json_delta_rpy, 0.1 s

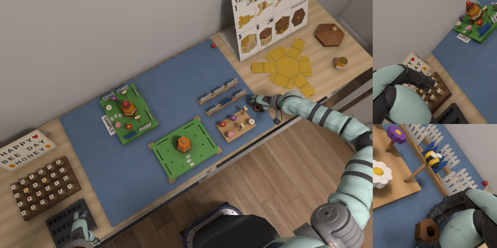R 515 -426 22, 0 1 -100, 95 31 0, 34, tips 13 18 104, 20 65 105, 5 65 105. L 419 352 251, 0 0 -100, -100 0 0, 81, tips 13 10 103, 18 -89 104, 3 -89 105. Base. Camera 304 80 1098, 27 -17 -95, -52 -85 0

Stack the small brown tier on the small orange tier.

{"right": {"thumb": {"thumb_x": -1.7, "thumb_y": -17.1, "thumb_z": 3.5}, "index": {"index_x": 0.0, "index_y": 8.3, "index_z": 1.0}, "middle": {"middle_x": 0.0, "middle_y": 8.3, "middle_z": 2.7}}}
